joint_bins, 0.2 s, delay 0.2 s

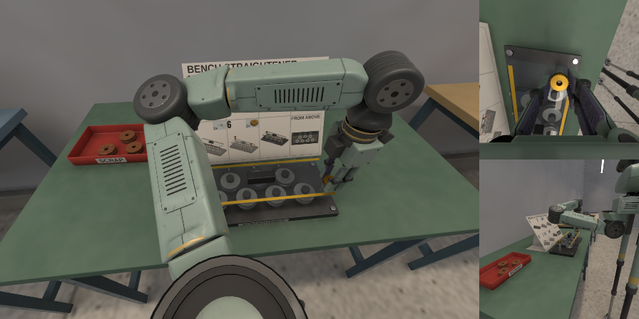R joints -19 103 69 123 68 100 -25, 486 -261 107, 0 0 -100, -99 -11 0, 28. Torso joints 620. Base. Head -7 49. Camera 233 -9 497, 66 -8 -75, -12 -99 0

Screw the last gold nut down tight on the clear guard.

127 130 128 128 127 127 207 36 127 128 128 128 128 128
